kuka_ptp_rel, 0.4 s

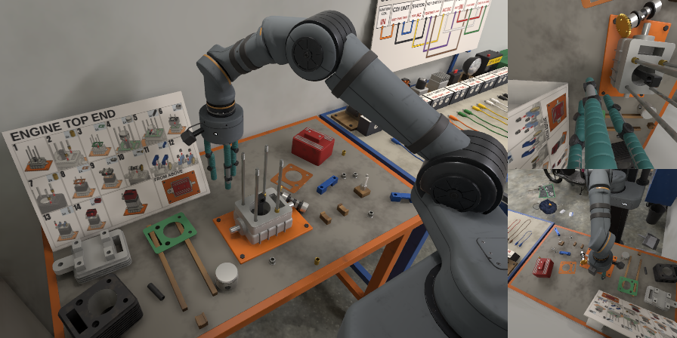R joints 30 -54 56 66 -19 68 47, 627 115 110, 0 0 -100, -67 -74 0, 45. Torso joints 789. Base. Camera 35 383 684, 65 -39 -65, -50 -86 2

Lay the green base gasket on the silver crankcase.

PTP_REL {A1 -14.54, A2 9.00, A3 6.42, A4 -11.18, A5 -1.52, A6 5.84, A7 -6.18}
